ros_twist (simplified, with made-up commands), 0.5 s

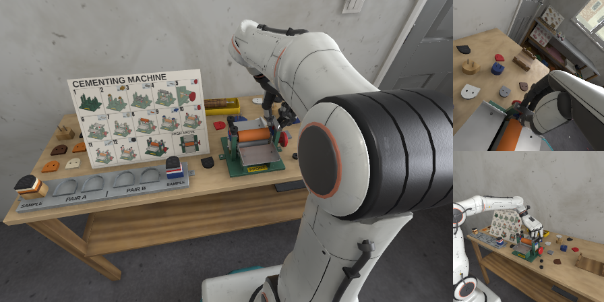R 556 -121 142, 0 5 -100, 1 -100 -5, 15, tips 22 47 177, 34 83 177, 9 83 177, -14 60 79, -31 59 72. Base. Head -10 46. Camera 20 143 588, 69 -12 -72, -17 -99 0

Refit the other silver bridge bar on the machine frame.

twist: {linear: {x: -0.003, y: -0.004, z: 0.060}, angular: {x: 0.00, y: 0.00, z: 0.03}}
gripper: {position: 0.036}
thumb: {thumb_x: -0.001, thumb_y: -0.024, thumb_z: -0.001}
index: {index_x: 0.000, index_y: 0.025, index_z: 0.000}
middle: {middle_x: 0.000, middle_y: 0.025, middle_z: 0.000}
ring: {ring_x: 0.003, ring_y: -0.009, ring_z: 0.009}
little: {little_x: -0.001, little_y: -0.002, little_z: 0.004}
cmd_vel: {linear: {x: 0.000, y: 0.000}, angular: {z: 0.000}}
head: {pan: 0.00, tilt: 0.00}
